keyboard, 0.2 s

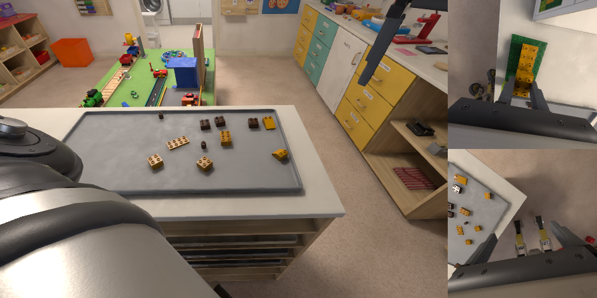R 228 112 202, 0 100 0, 76 0 -65, 110. L -596 330 271, 0 100 0, 1 0 100, 30. Base. Head 40 46. Camera 429, 0 72 70, 100 0 0

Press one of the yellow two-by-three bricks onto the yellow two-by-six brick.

L> f3 w1 x30
